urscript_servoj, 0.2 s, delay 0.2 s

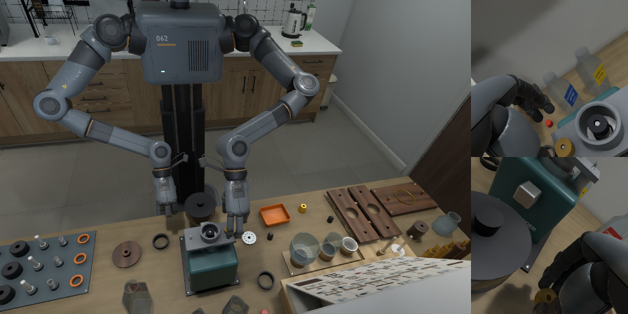R joints 31 51 -89 112 -8 -64 100, 421 -97 94, 1 0 -100, 100 3 1, 16, tips 17 28 123, 25 59 125, 6 62 124, -14 43 57. L joints 54 47 -75 103 27 -64 84, 611 66 248, 1 -7 -100, -100 -2 -1, 70, tips 17 -3 123, 28 -90 125, 6 -90 124, -13 -40 67. Torso joints 812. Base. Camera 1033 -77 915, -70 23 -68, 24 97 8
servoj([0.5399, 0.8870, -1.5551, 1.9501, -0.1328, -1.1125, 1.7465]) # right
rq_move(211) # right
set_thumb([0.017, 0.028, 0.123]) # right
set_index([0.025, 0.059, 0.125]) # right
set_middle([0.006, 0.062, 0.124]) # right
set_ring([-0.014, 0.043, 0.057]) # right
servoj([0.9405, 0.8118, -1.3067, 1.7897, 0.4794, -1.1091, 1.4588]) # left
rq_move(70) # left
set_thumb([0.017, -0.003, 0.123]) # left
set_index([0.028, -0.090, 0.125]) # left
set_middle([0.006, -0.090, 0.124]) # left
set_ring([-0.013, -0.040, 0.067]) # left
set_torso([0.812])
set_base([0.000, 0.000, 0.0000])

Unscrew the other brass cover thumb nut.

servoj([0.4887, 0.7762, -1.5838, 1.7153, -0.2238, -1.0000, 1.8203]) # right
rq_move(250) # right
set_thumb([0.019, 0.040, 0.119]) # right
set_index([0.024, 0.052, 0.123]) # right
set_middle([0.006, 0.058, 0.122]) # right
set_ring([-0.013, 0.042, 0.057]) # right
servoj([0.9392, 0.8140, -1.3062, 1.7926, 0.4783, -1.1086, 1.4598]) # left
set_index([0.027, -0.089, 0.124]) # left
set_base([0.000, 0.000, 0.0002])
